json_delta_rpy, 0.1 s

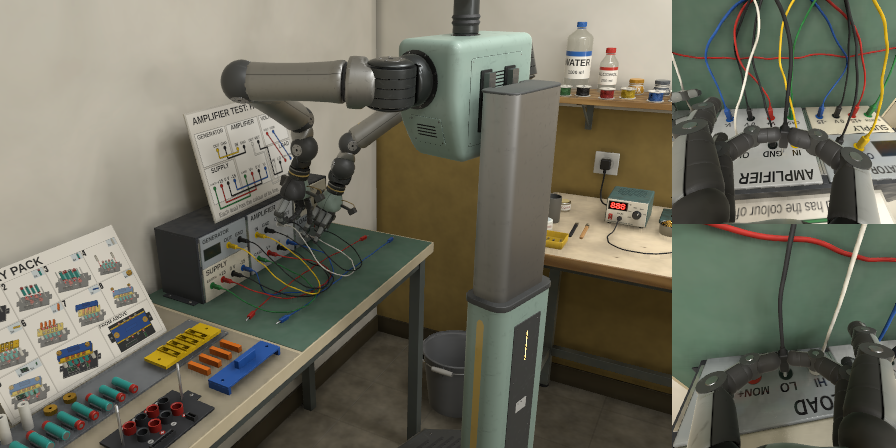R 609 9 45, 24 24 -94, -39 91 13, 5, tips 0 -13 128, 23 78 145, 0 10 131, -23 77 145. L 489 230 168, 22 14 -97, -23 97 8, 5, tips 0 13 128, 23 -77 145, 0 -10 131, -23 -76 146. Base. Camera -892 1245 815, 70 -61 -36, -66 -75 -3

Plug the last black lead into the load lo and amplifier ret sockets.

{"right": {"position": {"x": 2.1, "y": 1.1, "z": -2.0}, "rotation": {"roll": -0.5, "pitch": 1.0, "yaw": -0.1}, "grip": 0.00}, "left": {"grip": 0.00}}
